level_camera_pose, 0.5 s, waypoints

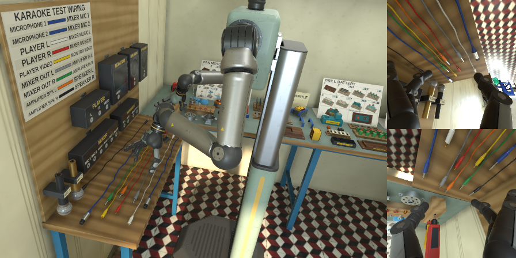R -57 682 1469, -25 88 39, -91 -7 -41, 85, tips 0 -56 145, 23 102 129, 0 47 146, -23 102 129. L -144 687 926, -32 89 -31, 71 1 -70, 84, tips 0 55 145, 23 -102 129, 0 -46 146, -23 -103 129. Base. Camera 821, 4 48 88, 100 -9 0
R486671617475588539409493459085t500500500i500500500m500500500r500500500 L464672482468589469571501430084t500500500i500500500m500500500r500500500 B500500500

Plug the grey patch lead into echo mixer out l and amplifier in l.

R487683618486590542401488492049t500516492m500478484 L467684478480590462590502457049t500485492m500522484
